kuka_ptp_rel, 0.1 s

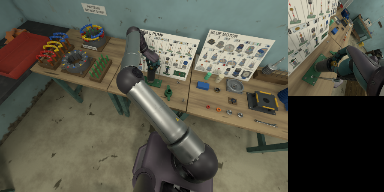R joints -60 71 -60 50 22 97 102, 553 282 172, -13 -1 -99, 8 -100 0, 16, tips 15 31 124, 24 61 125, 6 62 125, -10 42 56, -22 42 51. Torso joints 670. Base. Head 17 61. Camera 5 175 777, 46 14 -88, 29 -96 0

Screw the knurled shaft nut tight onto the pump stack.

GRIP(1.0)
SET_thumb({thumb_x -0.6, thumb_y -8.0, thumb_z 2.5})
SET_index({index_x 0.3, index_y 2.7, index_z 1.1})
SET_middle({middle_x 0.3, middle_y 4.3, middle_z 2.0})
